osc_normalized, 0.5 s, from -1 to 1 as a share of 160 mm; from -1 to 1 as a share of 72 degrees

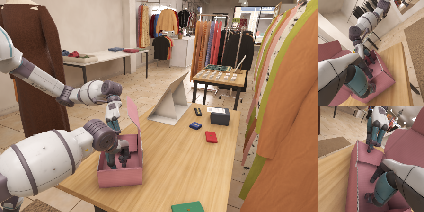R 738 -81 24, 9 -2 -100, 35 94 1, 22, tips 22 28 153, 22 87 155, 8 54 93. L 694 74 75, 24 -22 -94, -16 95 -26, 7, tips 22 -39 152, 24 -77 155, 9 -54 89. Base. Camera 885 -743 581, 0 92 -38, 100 1 4

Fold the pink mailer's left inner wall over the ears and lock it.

[0.000, 0.000, 0.000, 0.000, 0.000, 0.000, 0.70, -0.007, 0.009, 0.007, 0.000, 0.000, 0.000, 0.000, 0.000, 0.000, -0.001, -0.002, -0.079, 0.109, 0.015, -0.005, 0.95, 0.000, 0.000, 0.000, 0.000, 0.000, 0.000, 0.000, 0.000, 0.000, 0.000, 0.000, 0.000]
